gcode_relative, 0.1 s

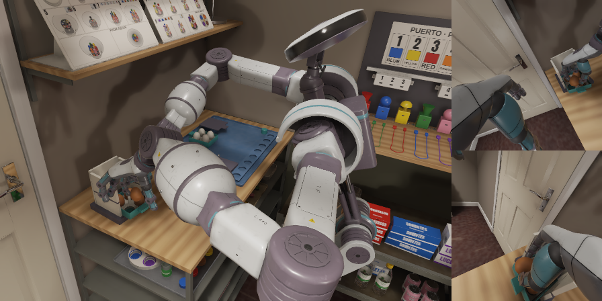R 675 194 138, -7 18 -98, 90 44 2, 20, tips 21 30 153, 22 87 154, 9 55 79. L 548 417 304, 1 0 -100, -100 -1 -1, 119, tips 22 14 152, 30 -130 154, 6 -130 154. Base. Camera 94 1073 931, 23 -83 -51, -95 -29 5

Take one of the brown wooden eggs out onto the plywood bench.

T1 G91 G1 X-10.3 Y-0.9 Z14.4 A0.4 B-0.5 C0.5 S5.1
